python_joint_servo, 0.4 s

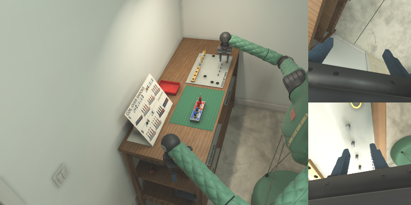R joints -35 60 60 106 71 -115 -83, 392 -854 85, 0 1 -100, -95 32 0, 45. L joints 91 46 -77 95 92 -103 50, 821 257 231, 0 0 -100, 0 100 0, 110. Torso joints 583. Base. Camera 755 1018 1395, 10 -73 -67, -99 -3 -12
right.servo_j([-0.612, 1.040, 1.047, 1.848, 1.234, -2.002, -1.441])
right.gripper.move(0.045)
left.servo_j([1.591, 0.802, -1.348, 1.665, 1.604, -1.803, 0.868])
left.gripper.move(0.110)
torso.move(0.583)
base.move(0.000, 0.000, 0.000)

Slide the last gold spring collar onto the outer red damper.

right.servo_j([-0.790, 1.056, 1.151, 1.743, 1.256, -1.895, -1.555])
left.servo_j([1.592, 0.802, -1.347, 1.664, 1.605, -1.804, 0.867])
torso.move(0.582)
